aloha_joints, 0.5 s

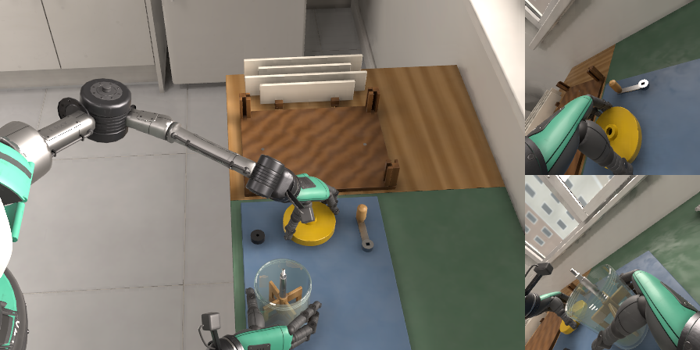R joints 45 20 -68 97 -26 -36 150, 548 141 72, 32 91 -26, 94 -33 -1, 96, tips 15 -17 121, 21 109 123, 4 101 126, -12 101 122, -27 96 106. L joints 78 57 -78 89 42 -67 73, 628 347 36, 2 0 -100, -86 -52 -1, 96, tips 15 15 122, 21 -105 124, 4 -105 126, -13 -101 121, -28 -100 105. Torso joints 193. Base. Camera 469 -512 1146, 4 67 -74, 100 -7 -1
[1.362, 0.995, -1.367, 1.548, 0.731, -1.163, 1.270, 1.00, 0.015, 0.015, 0.122, 0.021, -0.105, 0.124, 0.004, -0.105, 0.126, -0.013, -0.101, 0.121, -0.028, -0.100, 0.105, 0.787, 0.356, -1.194, 1.701, -0.460, -0.622, 2.614, 1.00, 0.015, -0.017, 0.121, 0.021, 0.109, 0.123, 0.004, 0.101, 0.126, -0.012, 0.101, 0.122, -0.027, 0.096, 0.106, 0.193, 0.000, 0.000, 0.000]

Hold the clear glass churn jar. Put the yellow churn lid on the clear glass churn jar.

[1.526, 0.863, -1.320, 1.582, 0.768, -1.673, 1.601, 0.94, 0.015, 0.011, 0.123, 0.021, -0.103, 0.125, 0.004, -0.103, 0.125, -0.012, -0.100, 0.121, -0.028, -0.100, 0.105, 0.787, 0.354, -1.195, 1.694, -0.458, -0.616, 2.616, 0.95, 0.014, -0.008, 0.124, 0.021, 0.103, 0.125, 0.004, 0.098, 0.126, -0.012, 0.099, 0.122, -0.028, 0.097, 0.106, 0.194, 0.000, 0.000, 0.000]
